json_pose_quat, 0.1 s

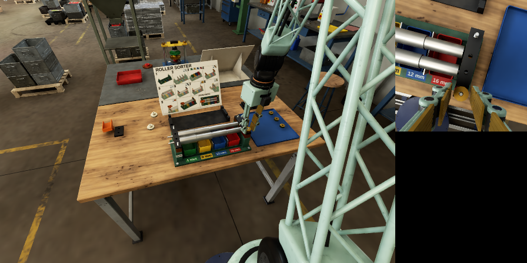R 592 -215 149, 0 0 -100, 12 -99 0, 39. Base. Head -15 45. Camera 59 189 738, 68 -18 -71, -26 -97 0
{"arm": {"position": [0.592, -0.215, 0.149], "rotation": [0.001, -0.998, -0.060, 0.001], "gripper": 0.039}, "base": [0.000, 0.000, 0.000], "head": [-0.260, 0.785]}

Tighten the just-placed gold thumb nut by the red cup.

{"arm": {"rotation": [0.001, -0.975, -0.224, 0.001]}, "head": [-0.262, 0.785]}
